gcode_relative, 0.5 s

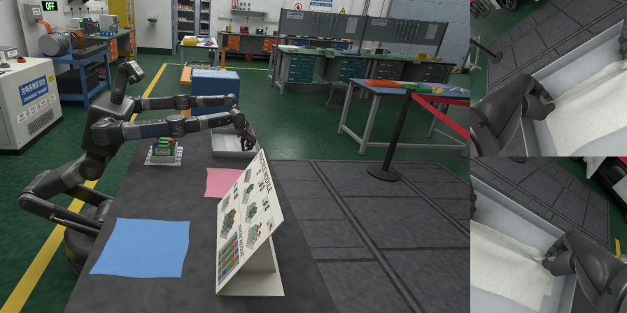R 788 -76 823, -17 17 -97, 99 2 -17, 0, tips 15 40 124, 16 56 125, 6 45 64, -10 43 56, -22 42 51. L 784 122 823, -17 -18 -97, -99 1 17, 0, tips 16 -40 123, 16 -55 124, 6 -45 63, -10 -43 56, -22 -42 51. Base. Camera 526 -1572 1513, 12 89 -44, 99 -10 8

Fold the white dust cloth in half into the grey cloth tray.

T1 G91 G1 X2.4 Y-1.3 Z0.0 A0.0 B-0.8 C-0.5 S9.9
T1 M100 (thumb) -1.0 -20.0 3.6
T1 M100 (index) -2.4 17.8 3.6
T1 M100 (middle) 0.1 -2.6 7.5
T1 M100 (ring) 0.2 -1.9 7.3
T1 M100 (little) 1.0 -2.2 7.5
T2 G91 G1 X4.1 Y-0.3 Z1.2 A0.1 B-1.2 C0.5 S11.1
T2 M100 (thumb) -3.8 41.3 14.2
T2 M100 (index) -6.7 -36.3 13.5
T2 M100 (middle) 0.0 0.7 11.1
T2 M100 (ring) 0.3 3.3 10.1
T2 M100 (little) 0.6 1.5 7.0
